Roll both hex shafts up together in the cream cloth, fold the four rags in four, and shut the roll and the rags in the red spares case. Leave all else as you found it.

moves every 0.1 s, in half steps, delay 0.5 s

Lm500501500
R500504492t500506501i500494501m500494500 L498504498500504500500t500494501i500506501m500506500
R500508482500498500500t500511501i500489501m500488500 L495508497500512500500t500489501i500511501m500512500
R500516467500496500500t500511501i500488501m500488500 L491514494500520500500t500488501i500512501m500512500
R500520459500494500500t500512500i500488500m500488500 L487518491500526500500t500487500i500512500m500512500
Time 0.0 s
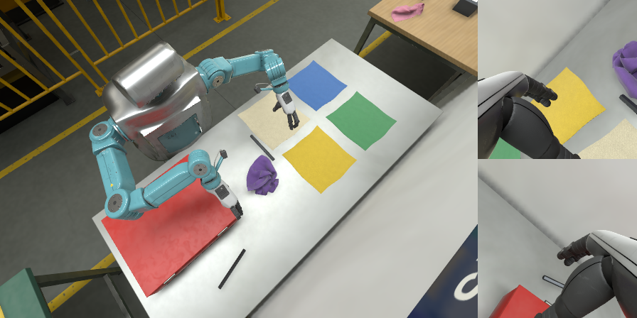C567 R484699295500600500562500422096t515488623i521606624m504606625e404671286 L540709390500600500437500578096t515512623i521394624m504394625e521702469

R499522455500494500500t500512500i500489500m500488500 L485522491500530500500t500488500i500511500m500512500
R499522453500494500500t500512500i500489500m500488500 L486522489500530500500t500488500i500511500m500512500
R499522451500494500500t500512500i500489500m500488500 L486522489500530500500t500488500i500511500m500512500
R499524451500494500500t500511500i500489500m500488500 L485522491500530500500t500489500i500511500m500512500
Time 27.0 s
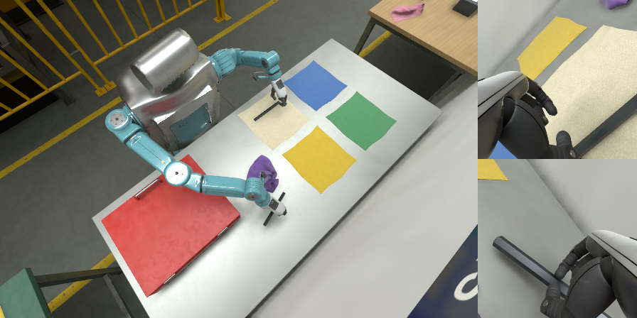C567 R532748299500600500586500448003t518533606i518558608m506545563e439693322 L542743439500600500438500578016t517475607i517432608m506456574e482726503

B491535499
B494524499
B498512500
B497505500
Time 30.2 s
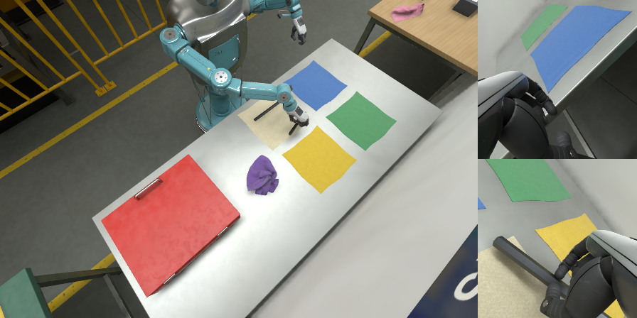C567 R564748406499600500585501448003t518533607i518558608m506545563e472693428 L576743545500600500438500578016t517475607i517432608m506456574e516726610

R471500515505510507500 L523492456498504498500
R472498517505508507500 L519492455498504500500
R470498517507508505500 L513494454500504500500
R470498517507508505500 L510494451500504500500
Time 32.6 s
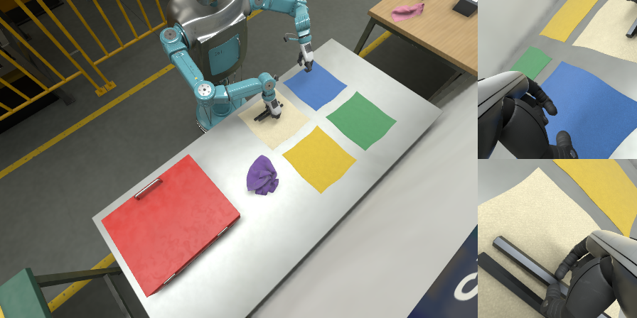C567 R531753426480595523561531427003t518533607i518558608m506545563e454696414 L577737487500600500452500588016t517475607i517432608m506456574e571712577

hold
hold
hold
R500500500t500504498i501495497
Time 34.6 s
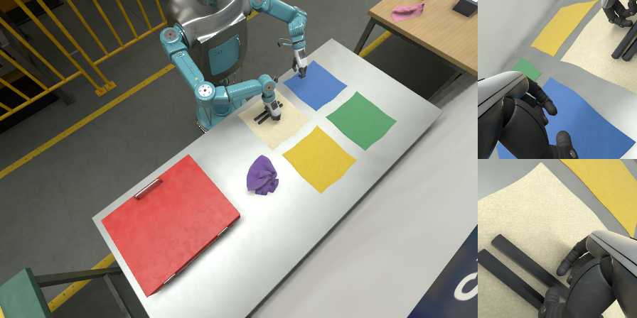C567 R531755426480595523561531427011t517528607i517566608m506543574e454697414 L569737478500600500456500590016t517475607i517432608m506456574e571719566

R482432500493496493500
R469428500490492490500
R463430503488490489500
R467446504489492492500
R477464502493496495500
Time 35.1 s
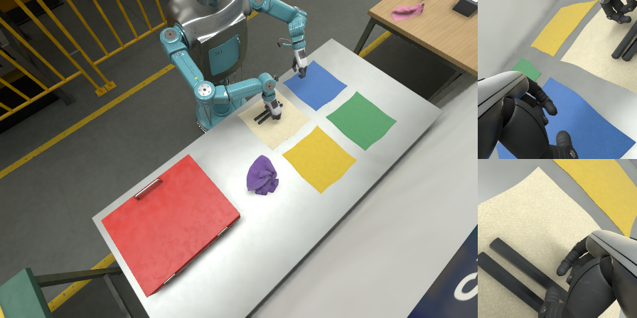C567 R531751425480595523561531427011t517528607i517566608m506543574e454695413 L569737478500600500456500590016t517475607i517432608m506456574e571719566

R490482500
R498494502500498500500
hold
R500500500
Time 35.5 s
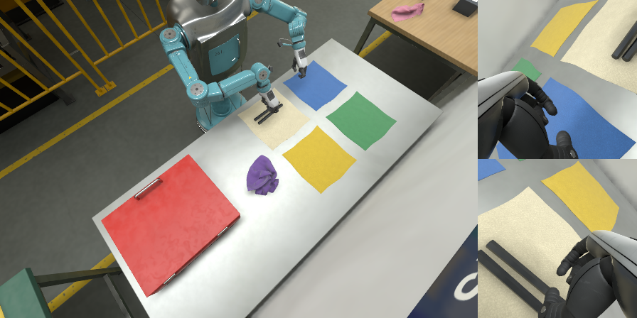C567 R526737425486598516567521429011t517528607i517566608m506543574e448689408 L569737478500600500456500590016t517475607i517432608m506456574e571719565

hold
hold
R502502502504502499500
R502502509509506496500
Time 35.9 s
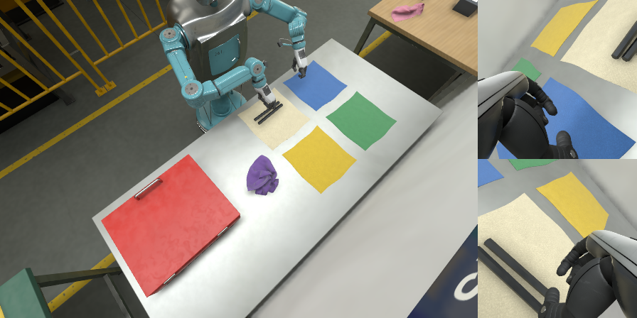C567 R523732426488599512569517430011t517528607i517566608m506543574e445687407 L569737478500600500456500590016t517475607i517432608m506456574e571719565

R501502515515510495500e493500496
R502502521522512492500e489494496
R505500525527516489500e483494493
R506498534535522487500e483498493
R507494538543528486500e481498492
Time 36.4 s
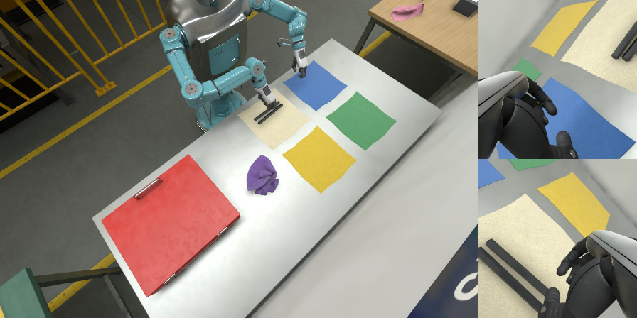C567 R523732426489598514569518429011t517528607i517566608m506543574e445687407 L569737478500600500456500590016t517475607i517432608m506456574e571719565

R506488540550534485500e477496491
R508482544556538487500e473496491
R508474544564544488500e471496490
R508466544573548492500e469494490
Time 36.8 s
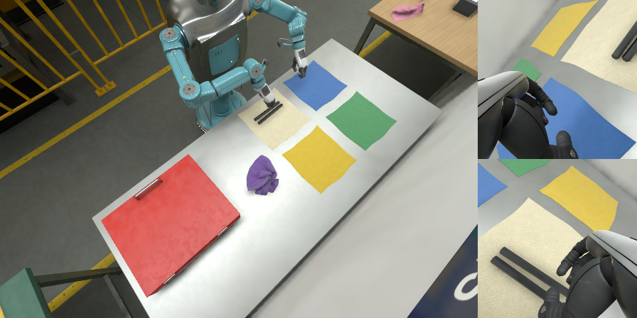C567 R524732432498595531562526426011t517528607i517566608m506543574e443687406 L569737478500600500456500590016t517475607i517432608m506456574e571719566

R506456540578554495500e467494491
R508446532586558499500e463496491
R510438522593562504500e459496490
R510434510600564510500e461496492
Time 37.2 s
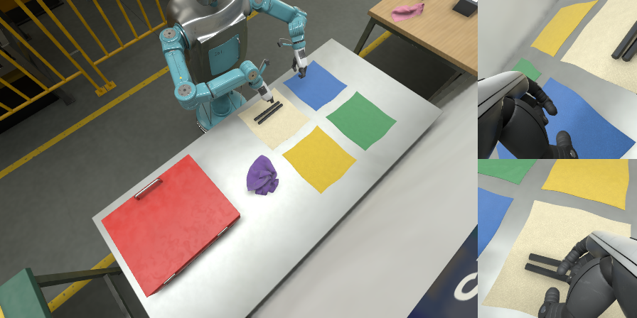C567 R526728442519576562547549426011t517528607i517566608m506543574e438686404 L569737478500600500456500590016t517475607i517432608m506456574e571719565

R509428498606566513500e458494494
R507426487613566518500e456496493
R509426477620564522500e460498496
R510430471630562524500e466500497
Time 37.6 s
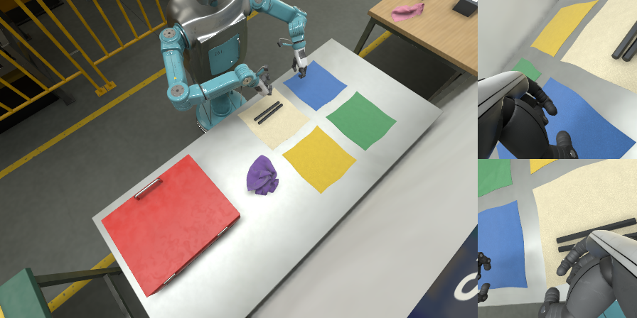C567 R529717450550531581523585453011t517528607i517566608m506543574e431685402 L569737478500600500456500590016t517475607i517432608m506456574e571719566

R510436469638558525500e472502499
R511450467646554527500e482506498
R512468462648552527500
R510488459644550526500
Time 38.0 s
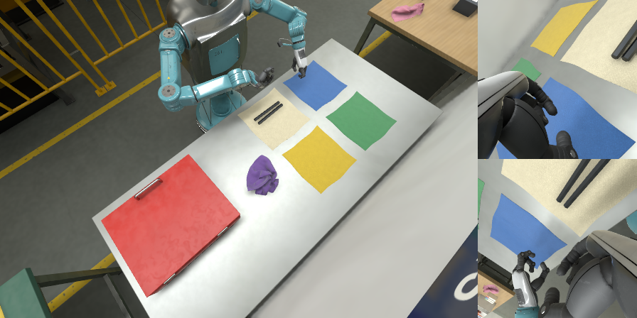C567 R533700448584484552505597523011t517528607i517566608m506543574e423684400 L569737478500600500456500590016t517475607i517432608m506456574e571719566

R509504457634548524500
R503520456624548522500
R496534456612550522500e508512502
R489546461601550524500e510506502
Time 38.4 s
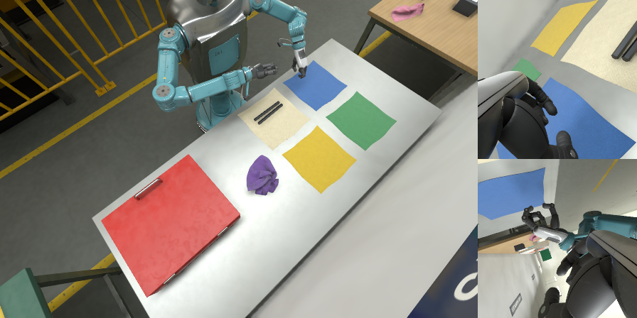C567 R536687439598481489517534592011t517528607i517566608m506543574e417683400 L569737478500600500456500590016t517475607i517432608m506456574e571719566

R481556470591550526500e512508502
R474568479580548528500e512512502
R463574489571548530500
R456574497563546533500
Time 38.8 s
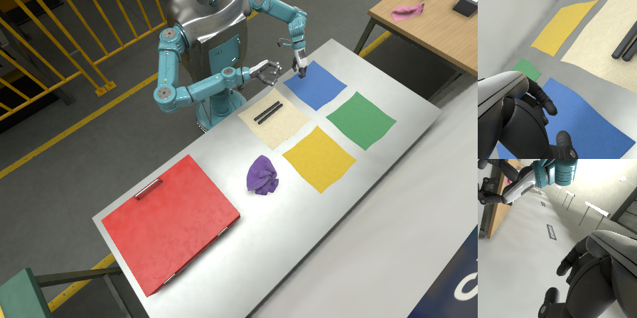C567 R536691428586528458551454573011t517528607i517566608m506543574e417686400 L569737478500600500456500590016t517475607i517432608m506456574e571719565

R450570504555542533500
R445566510546538534500
R442560513539536532500
R444550515533532531500
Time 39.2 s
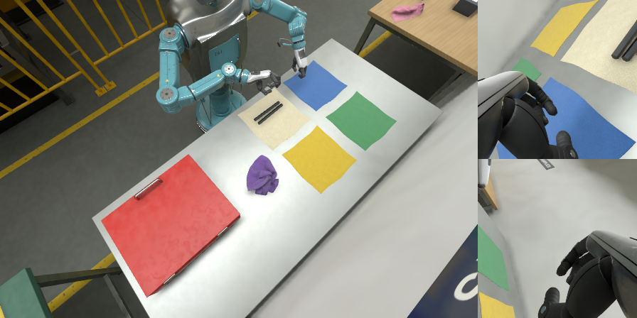C567 R531705423561570463578438512011t517528607i517566608m506543574e419688401 L569737478500600500456500590016t517475607i517432608m506456574e571718566

R448542516527528530500
R454534515519522526500
R460526515514518521500
R467518512511514518500
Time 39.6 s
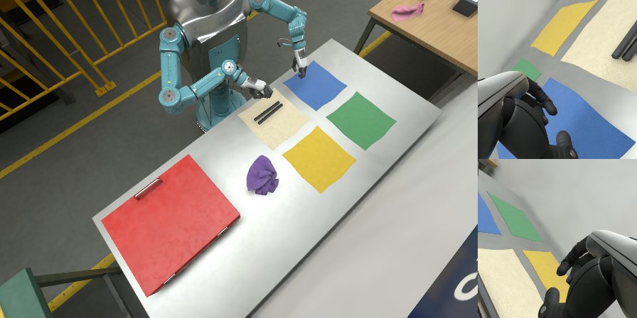C567 R519721425533592480586462467011t517528607i517566608m506543574e420690401 L569737478500600500456500590016t517475607i517432608m506456574e571719566

R476512508507510514500
R485508503505506507500
hold
hold
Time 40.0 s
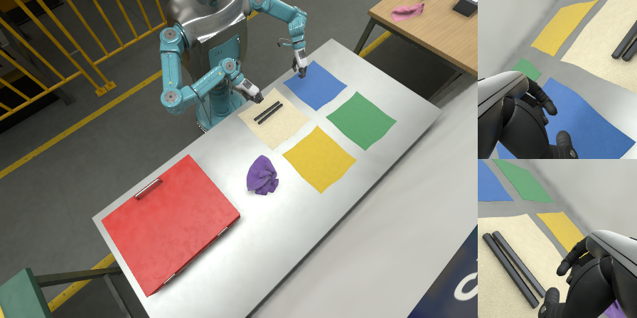C567 R507729428511599493583487446011t517528607i517566608m506543574e422692401 L569737478500600500456500590016t517475607i517432608m506456574e571719566

R500500500500500502500
hold
hold
Li500499501
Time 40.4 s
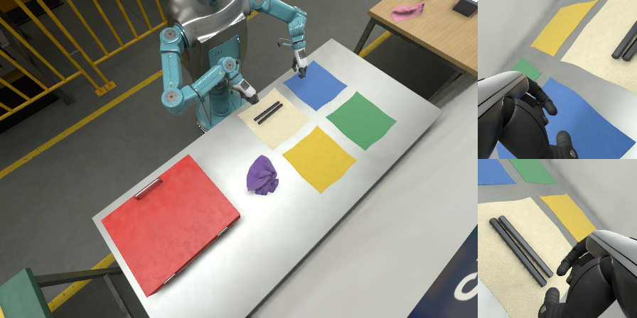C567 R502732430503600498580496440011t517528607i517566608m506543574e422692401 L569737478500600500456500590016t517475607i517432608m506456574e571719566

Lt501504506i499494509m499500508
Lt501516515i500480516m499495527
Lt499529516i501469514m498462547
Lt499528510i504473506m502440540
Lt499521502i502491502m502447523
Lt498510499i502500501m499475504
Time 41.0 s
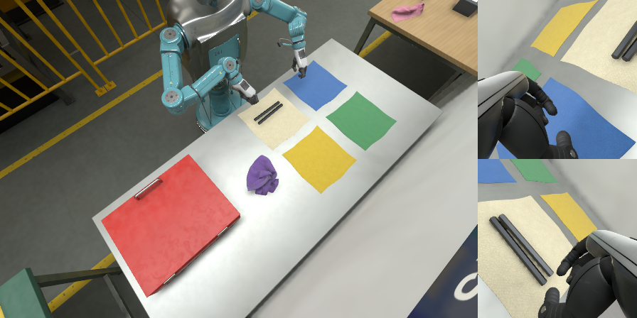C567 R502732430503600498580497440011t517528607i517566608m506543574e423692402 L569737478500600500456500590016t517475607i517431608m506456574e571719566

Lt498505499i501498500m498488500
hold
hold
Ri500500501 Lm499498499
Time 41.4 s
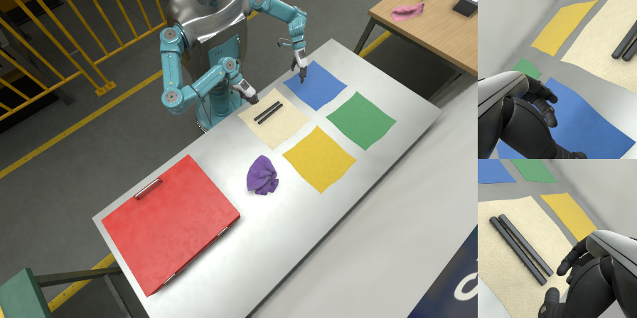C567 R502732430503600498580497440011t517528607i517566608m506543574e423692402 L569737478500600500456500590075t517501624i519398624m507426622e571719566

Rt501495507i499507509m499501505
Rt501485515i499520516m498507527
Rt500471516i502533514m498532546
Rt500467510i504528507m498553542
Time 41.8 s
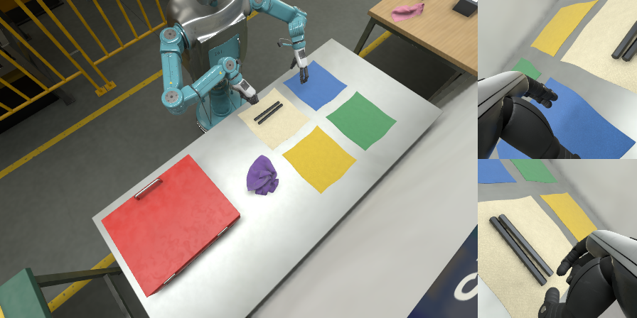C567 R502732430503600498580497440011t517528607i517566608m506543574e423692402 L569737478500600500456500590096t515512623i521395625m505395626e571719566

Rt499476502i505515501m498549522
Rt498489499i503507499m501528505
Rt498495499m501516500
hold
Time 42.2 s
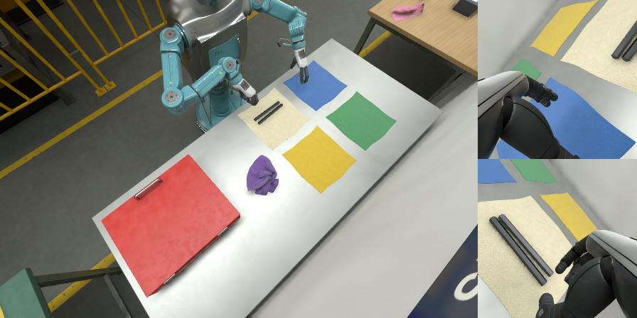C567 R502732430503600498580497440030t518518618i516581622m506546592e423692402 L569737478500600500456500590096t515512623i521395625m504394625e571719566

hold
hold
hold
R500502500t500510501i500491501m500495500 L493500496t500490501i500506501m500506500
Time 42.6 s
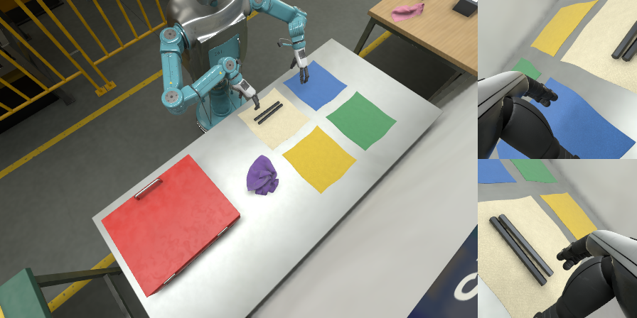C567 R502732430503600498580497440096t516490624i521604625m503599626e423692402 L569737478500600500456500590096t515512623i521395625m504394625e571719566

R500506500t500516501i500486501m500489500 L485500491t500485501i500512501m500512500
R500510502t499515501i500486501m500488500 L478500488t500485501m500513500
R500512502t499513500i500488500m500488500 L474500485498500500500t500488500i500506499m500512500
R500512502t500513500i500488500m500488500 L473502484t500487500i500507499m500512500
R498512500t500514500i500489500m500488500 L473502484t500487500i500510499m500512500
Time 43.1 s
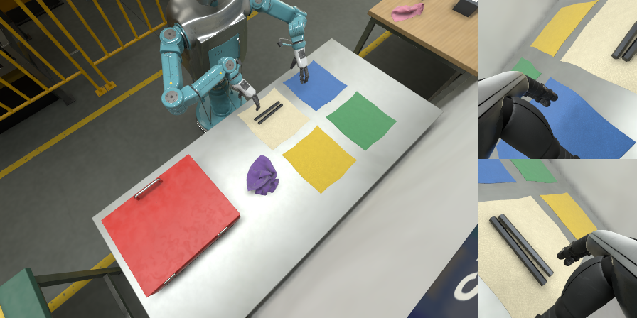C567 R502732430503600498580497440096t516488623i521605624m504606625e423692402 L569737478500600500456500590096t515512623i521396625m504394625e571719566

R498512500t500512500i500489500m500488500 L471500482t500488500i500510500m500512500
R500512502t500510500i500488500m500488500 L471500482498500500500t500490500i500511500m500512500
R500512502t500508500i500494500m500488500 L471500484t500491500i500512500m500512500
R500512502t500502500i500494500m500495500 L473502484t500498500i500512500m500505500
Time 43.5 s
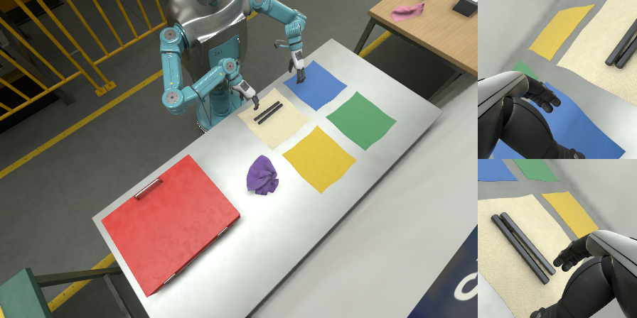C567 R502734430502600498580497440067t515507624i521587626m504591625e423693402 L564737475501600499456501590070t515494624i521409626m504409625e571721562

R498512500t500502500m500495500 L473502484498500498500t500498500i500505500m500505500
R500510500500500498500i500497499m500499499 L471502484t500501500m500501500
R500510502t501508498i500494498m500496499 L473502484498500500500t500494499i500503499m500503500
R500512502t500501500i500499500m500499500 L473504484t500498500i500502500
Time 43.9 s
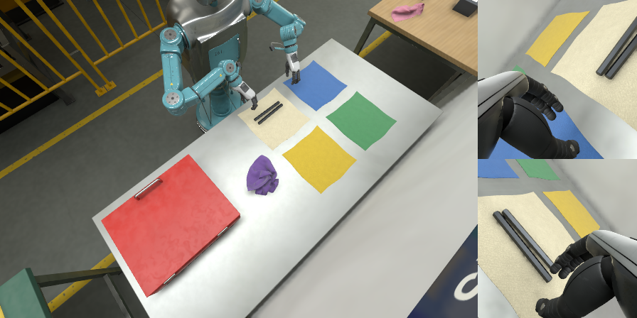C567 R502737431502600498580497440038t515521624i521572626m504576626e422695402 L558737472501600498455502589041t515479624i521422626m504425625e570723556

R498512502t500505499i500496500m500498500e500500500 L473506484t500496499i500503499
R498512500t500498501i500502501 L473508484498500500500t501491498i500506499m500503499
R500512500 L474510485t500500501i501500500m500500501
R500512502 L474510487t500503501i500498501m500499500
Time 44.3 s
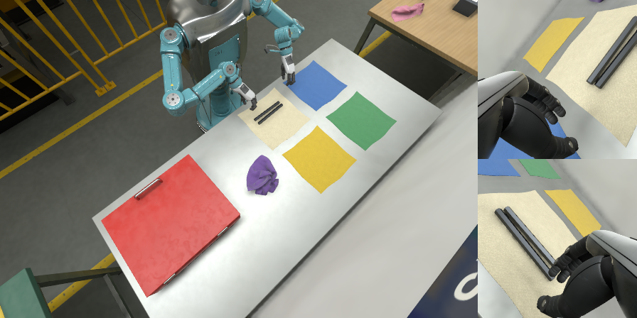C567 R502739431503600498580496440030t515524624i521568625m504570625e422696402 L552738468502600497456503590032t515477624i521430625m504431625e568726550

R500512502t500499500 L474512487i500497501
R500512502i500501500 L474514487
R500512502 L476514487
R498512502 L476516487
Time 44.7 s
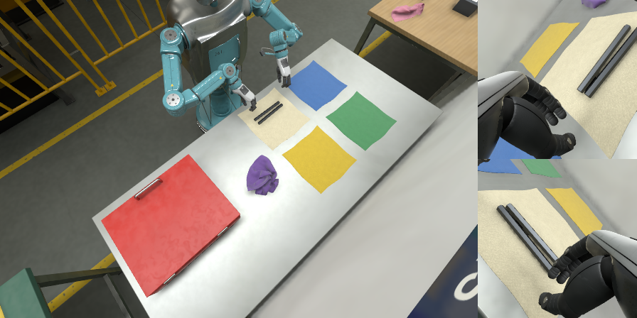C567 R502741431503600498580496440024t515527624i521566625m504568625e421697402 L546739465502600496455504589020t516470623i521435624m504433625e566729544

R498512500 L478518488
R500512500 L476520487
R500512502 L476520487
R500510502 L478518488
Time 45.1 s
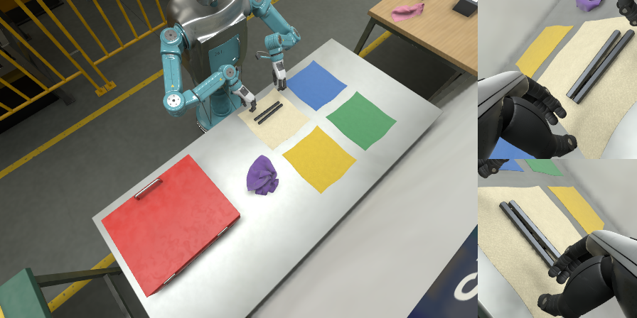C567 R502744431503600498580496440027t515526624i521568625m504568625e421698403 L541742462502600496455504589027t515474624i521432625m504432625e563731540

R498508500 L484514491
R500506500498500500500 L489510494
hold
L498502500
